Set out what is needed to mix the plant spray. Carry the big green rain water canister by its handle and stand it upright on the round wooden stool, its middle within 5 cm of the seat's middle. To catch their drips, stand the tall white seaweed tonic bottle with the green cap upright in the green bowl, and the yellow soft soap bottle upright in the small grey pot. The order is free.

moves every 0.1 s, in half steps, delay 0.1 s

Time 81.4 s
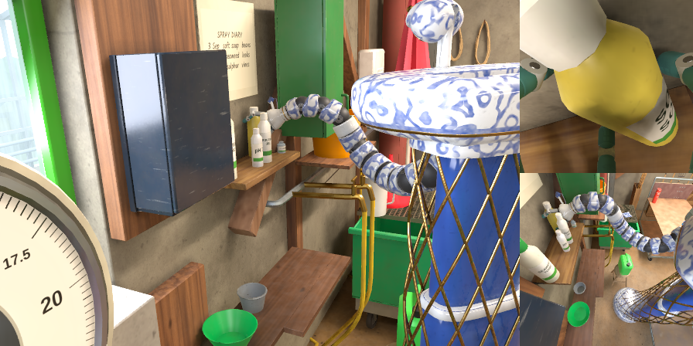C516 R483587704414542530551579535093t500447647i548528647m453528647e588605676

Ri496497500m504497500
Rt500496500i501500500m504498500
Rm504498500
Rm504498500
Rm504498500
Rm504498500
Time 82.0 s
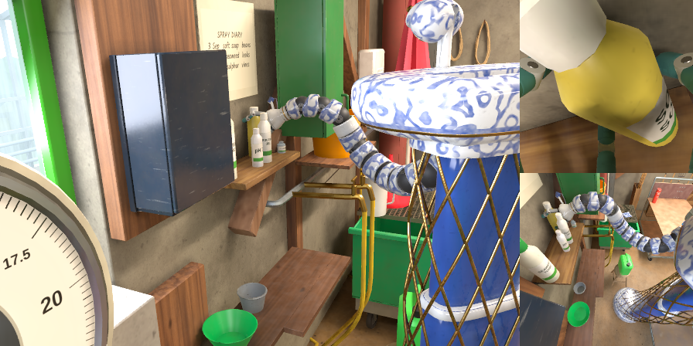C516 R483587704414542530551579535087t500444647i546527647m461523647e588605676

Rm504497500
Rm504497500
Rt500503500i496498500
Rt500510499i488493499m511494497
Rt500518498i478487496m520490494
Rt500520497i473485494m525487491
hold
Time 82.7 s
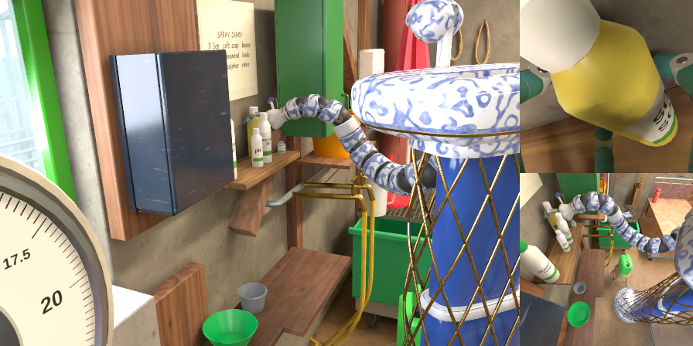C516 R483587704415542530551579534070t500457646i543523646m465516646e588605676

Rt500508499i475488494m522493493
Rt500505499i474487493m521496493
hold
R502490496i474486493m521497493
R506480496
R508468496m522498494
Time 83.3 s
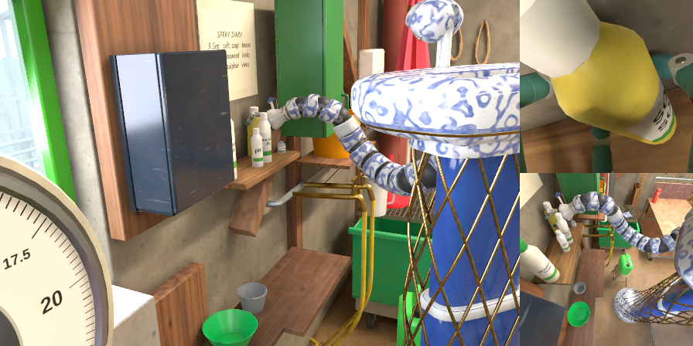C516 R483587704415543530551579534065t500462645i542523646m468512645e588605676

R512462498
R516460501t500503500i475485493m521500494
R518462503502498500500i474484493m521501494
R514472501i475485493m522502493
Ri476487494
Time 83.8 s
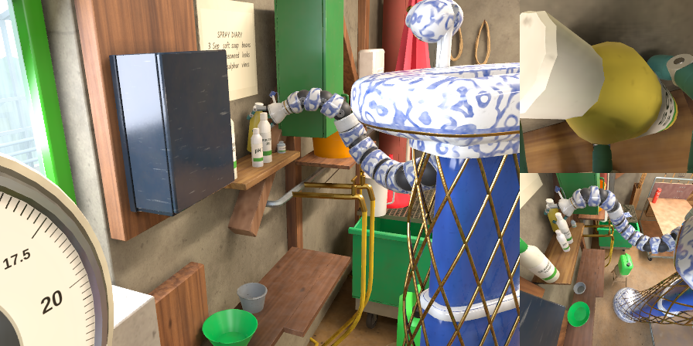C516 R485580705414542530551579534061t500464645i541522646m469512645e589600677

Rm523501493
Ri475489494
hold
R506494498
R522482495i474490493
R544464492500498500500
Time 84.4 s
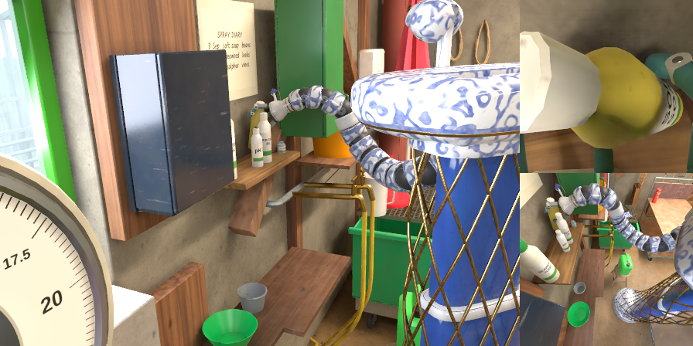C516 R486578705414542529551579535061t500465645i541521646m470513645e589599677

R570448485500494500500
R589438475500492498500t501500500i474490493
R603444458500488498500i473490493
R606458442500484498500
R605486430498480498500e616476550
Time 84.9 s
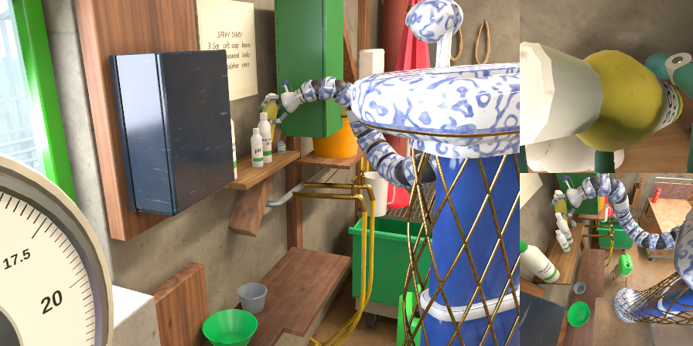C516 R500569701413542526550579537061t500465645i541521646m469515645e601591685

R603506422498478498500t500499500e614486546
R599526418496476496500i473491493m524499492e614496540
R597540416496476494500t500502500i478490495m519492493e601508536
R591550417494474494500
R585558415494474494500
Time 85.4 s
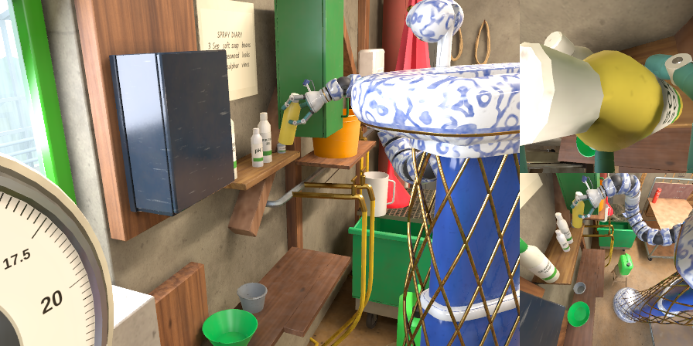C516 R522571685411544513545578542061t500464645i541521646m469514645e625588694

R573570419494472494500t500502499m521495493
R557582422496474492500m522496493
R532594433494476492500
R504606444494478492500
R480612455494482492500m523497493
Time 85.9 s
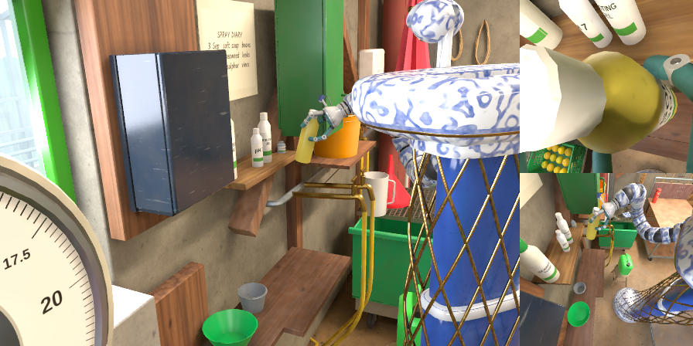C516 R537587669412548496541578547060t500465644i540520646m468512645e640598696

R465618461496486490500
R455616464496492492500t500501500
R451618464496498492500m523497493
R449616462498502492500
R449616462498506492500
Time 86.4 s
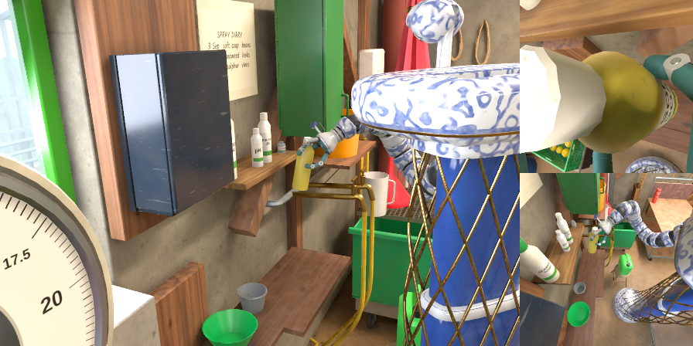C516 R531610661416552486540578548060t500465644i540520646m468512645e637617690

R448614458498508494500m523498493
R450614458498510494500e462584441
R450614454498514494500e458586438
R448610452498516494500e456580436
R444610454498516494500e456566438
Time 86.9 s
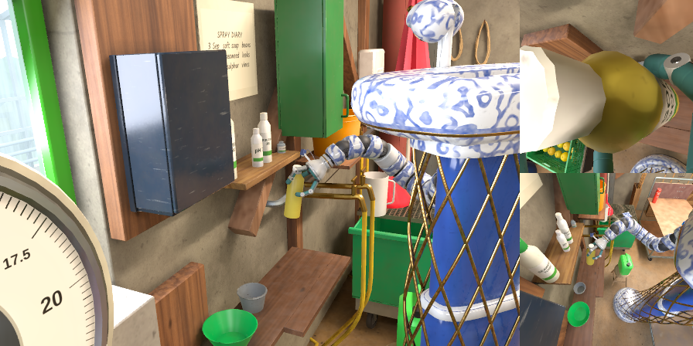C516 R519639652418556489547577543060t500465644i541520646m469513645e631633678

R438606456498516494500e452566436
R432602460498516494500e442568434
R425596465498516494500e436562434
R421592471498514494500i477491495e434552440
R417584475500512496500
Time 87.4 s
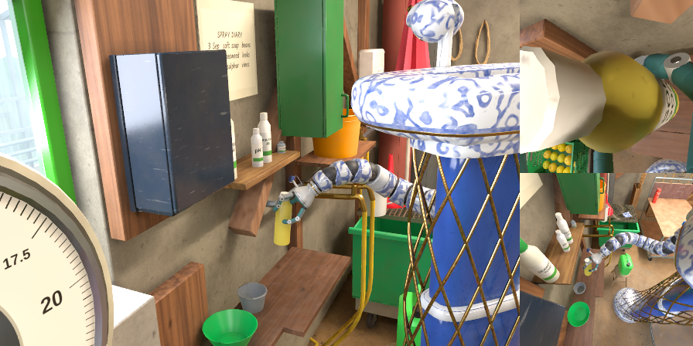C516 R505663644420560496555576535060t500465644i541520646m469513645e620648664

R413582477500510498500
R409582479500510498500i477491494
R409588481500510498500
R411590483
R421588485502506500500i477492494
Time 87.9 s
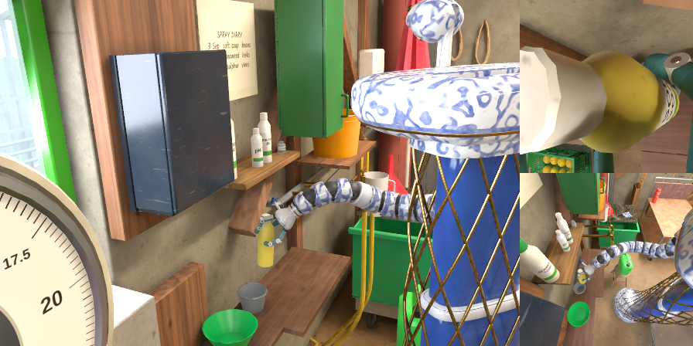C516 R486683640421562501559575529060t500465644i541520647m469514645e605658652

R436582490502506500500m523498493
R454570492i476492494
R472558495
R486540497
hold
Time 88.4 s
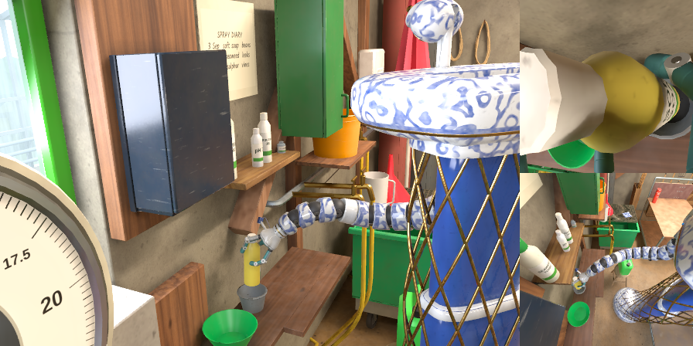C516 R474700638422562503560575528060t500466644i541520647m469514645e594666641

hold
hold
Ri476492494
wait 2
R502494500
Ri476493494
hold
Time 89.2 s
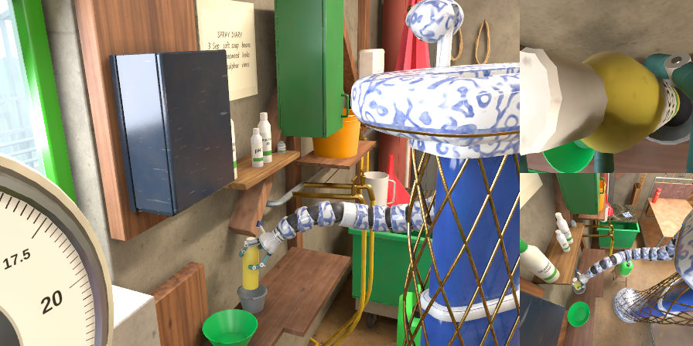C516 R472704638421562504560575528060t500466644i541520647m469514645e594668640

Rm523497492
Rt500499500
hold
R500500498500500498500t500501500i478490494m520492493
R498518500500500494500
R496538500500500488500
R498562502500500488500m521495493
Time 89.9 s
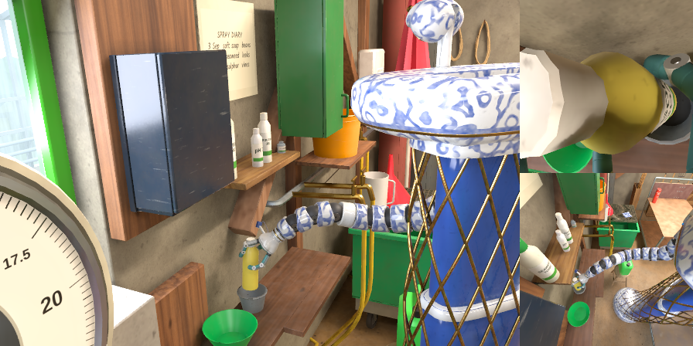C516 R472706639422563504561574527059t500466645i540520646m468511645e593668640

R498572500500500490500i479491495m521497493
R502576500
R502568500
R502552496
R502542496
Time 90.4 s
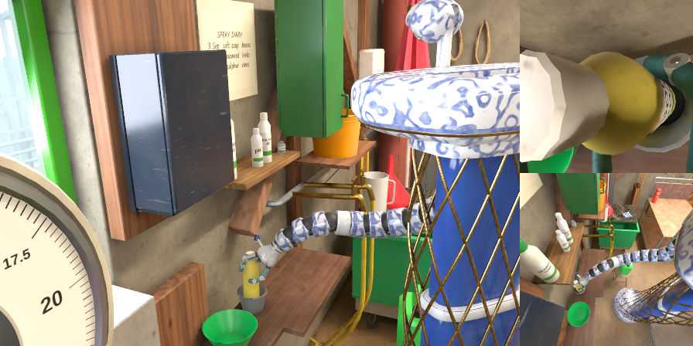C516 R471722639426567503565571527059t500466645i540520646m468511645e590673636

R504534500m522497493
R504526498
R502518498m522498493
R502512496
R502506498i478492495
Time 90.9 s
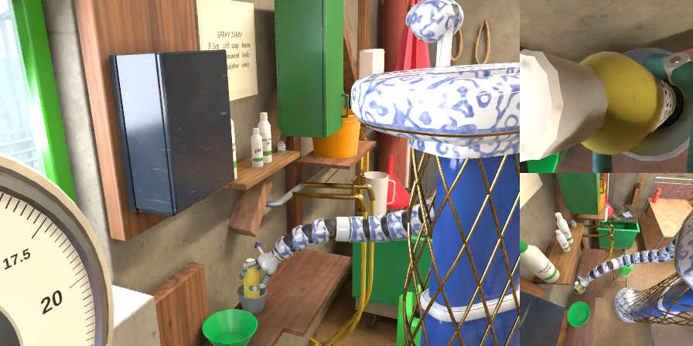C516 R471729639426567503565571527059t500466645i541519646m469511645e590676634

hold
Ri477494495m520499494
Ri477495495
hold
R500504500i484495497m514499496
R500500504t500501500i495499500m504500499
R502496506t500499500i501501500m499501500
Rt500497500i503502500m498502500
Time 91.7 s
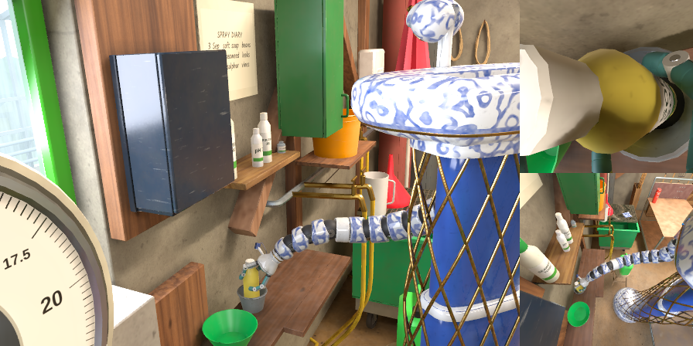C516 R471729639426567504565571527060t500464645i541518646m468510644e590677633

R502496502t500499500i501500500m500501500
R500494500t500497500i502501500m499502500
R500488498t500492501i505504500m492508501
R502482498t500491501i502505500m490511501
R504478498t500491501i500504500m491512501
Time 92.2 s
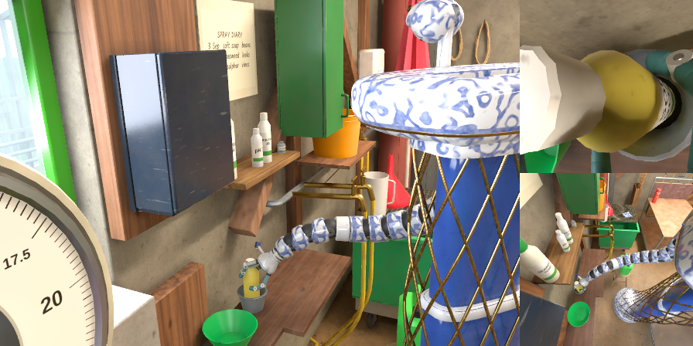C516 R472728640426567504566570527069t500460645i545520646m464513645e590676634

R508472498t500487501i501505500m492510501
R512468498t500488501m495506501
R522464497t500487500i508506500m491507500
R534464497t500495500i505504500m495504500
R544462496t500495500i506504500m494504500e543492528
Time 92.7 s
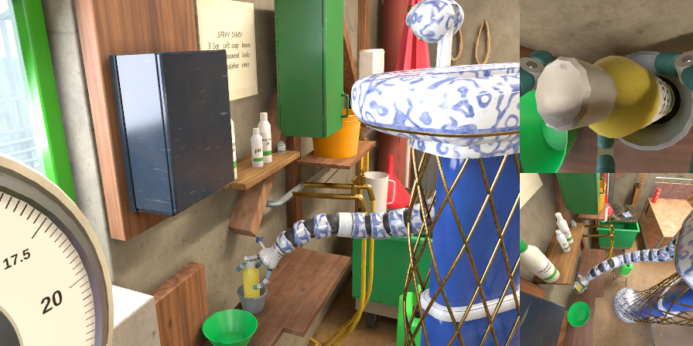C516 R474722640426567504565571527096t500442647i548527646m452527647e592674637

R546464494t500498500
R536478499i503502500
hold
hold
hold
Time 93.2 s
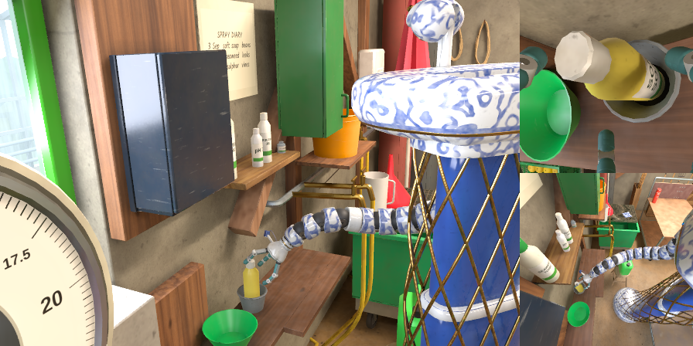C516 R482716639426567504565571527109t500438647i554531646m446531647e600672642

R500498498
hold
R514490497t500492500i507504500m493504500
R534478495
R556452492500498500500
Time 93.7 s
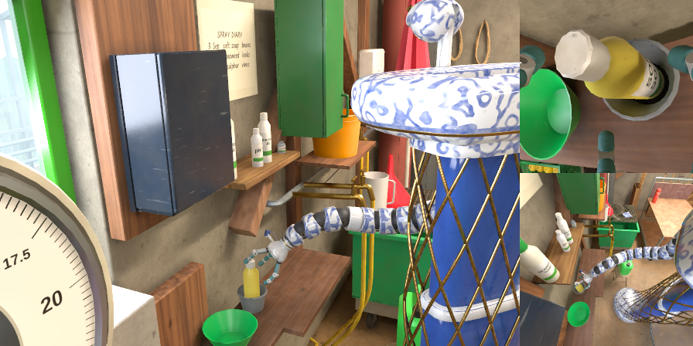C516 R483716639426567504566570527117t500433647i558533647m443533647e600672642

R570426485498496502500
R571406481496492500500t500499500m499501500
R567392477494490500500
R557382474492488500500e538448543
R549376474492488500500e525448539
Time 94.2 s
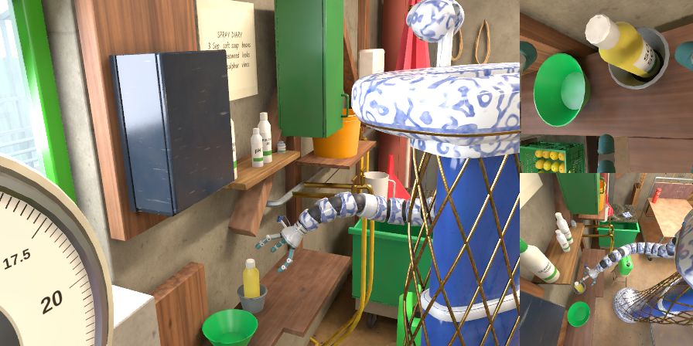C516 R497698637426567500564571528125t500429647i561535647m439535647e612664651

R541372474492488500500e513448536
R537368473492488500500e503446534
R531366473490488502500
R529366473490488500500
R525366475488490500500
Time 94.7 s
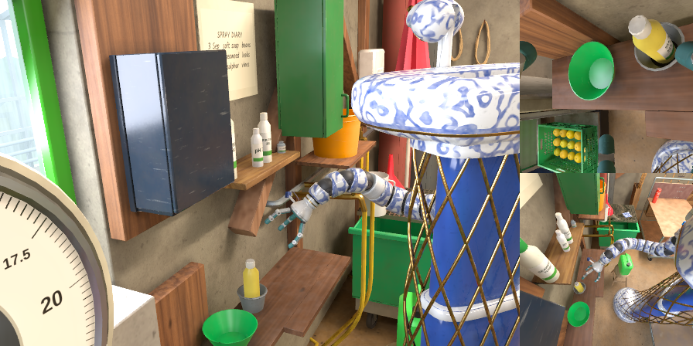C516 R505673632425566491562573529125t500429647i561535647m439535647e615653658

R523362475488492500500e465444525
R519366477488494500500e465426533
R515360475486498501500e467406539
R509362478484504501500
R501360482480510501500e476374543
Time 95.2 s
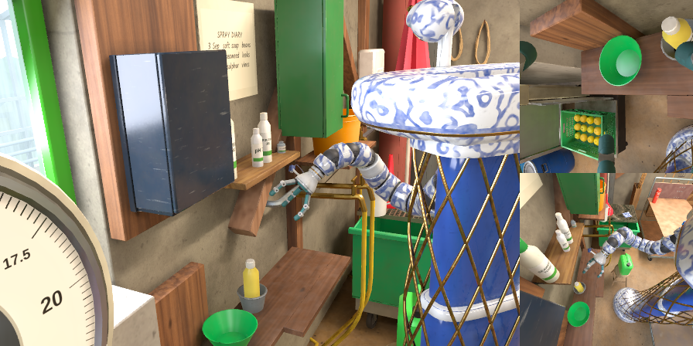C516 R510644627426565482560576525125t500429647i561535647m439535647e609638665

R491364486478518501500
R482364493474524501500
R472368495472530503500
R466372499472534503500
R456374504472536505500
